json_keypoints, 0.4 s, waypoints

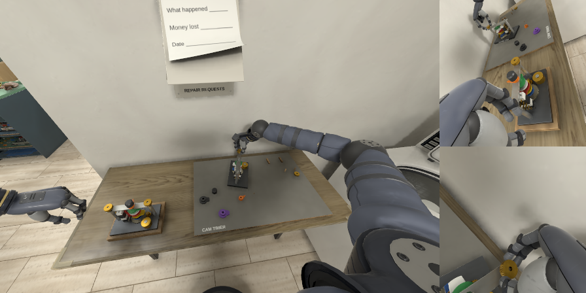R 638 -335 985, -1 0 -100, 100 4 -1, 21, tips 16 29 124, 24 65 126, 6 65 125, -10 41 57, -22 42 52. L 483 329 1044, 1 -7 -100, -20 98 -7, 18, tips 15 -30 124, 24 -63 126, 6 -63 125, -10 -40 66, -21 -39 60. Base. Camera 130 -30 1508, 71 -27 -65, -35 -94 0
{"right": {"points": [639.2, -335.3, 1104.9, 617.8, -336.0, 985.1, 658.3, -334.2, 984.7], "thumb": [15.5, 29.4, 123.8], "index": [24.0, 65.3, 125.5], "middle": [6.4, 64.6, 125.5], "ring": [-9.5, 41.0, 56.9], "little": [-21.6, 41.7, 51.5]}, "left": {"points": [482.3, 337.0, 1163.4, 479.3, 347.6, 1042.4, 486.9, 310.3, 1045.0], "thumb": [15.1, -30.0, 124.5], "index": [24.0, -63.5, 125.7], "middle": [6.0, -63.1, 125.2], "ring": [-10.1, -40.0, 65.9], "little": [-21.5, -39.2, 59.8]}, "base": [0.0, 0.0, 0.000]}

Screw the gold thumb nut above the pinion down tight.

{"right": {"points": [639.2, -333.8, 1104.3, 628.2, -325.2, 984.4, 647.6, -342.4, 984.2], "thumb": [16.5, 40.0, 121.0], "index": [22.7, 58.4, 123.6], "middle": [6.2, 56.1, 122.4], "ring": [-10.0, 41.5, 56.5], "little": [-21.3, 41.5, 51.6]}, "left": {"points": [481.7, 337.1, 1163.6, 478.8, 347.8, 1042.6, 486.4, 310.3, 1045.1], "thumb": [15.2, -30.0, 124.5], "index": [24.0, -63.8, 125.7], "middle": [6.0, -63.7, 125.2], "ring": [-10.1, -40.1, 66.0], "little": [-21.3, -39.2, 59.8]}, "base": [-0.1, 0.0, 0.000]}
